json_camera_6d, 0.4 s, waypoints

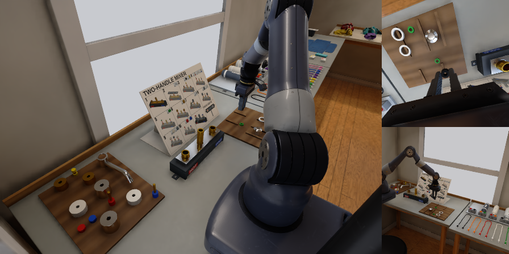R 243 -97 994, -3 79 61, -59 48 -65, 20. Base. Camera 655, 3 -79 -61
{"arm": {"position": [0.243, -0.097, 0.994], "rotation": [0.806, 0.383, -0.451, -0.591, 0.481, -0.648], "gripper": 0.020}, "base": [0.000, 0.000, 0.000]}

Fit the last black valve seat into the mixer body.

{"arm": {"position": [0.133, -0.053, 0.922], "rotation": [0.806, 0.384, -0.451, -0.591, 0.477, -0.650], "gripper": 0.010}, "base": [0.000, 0.000, 0.000]}
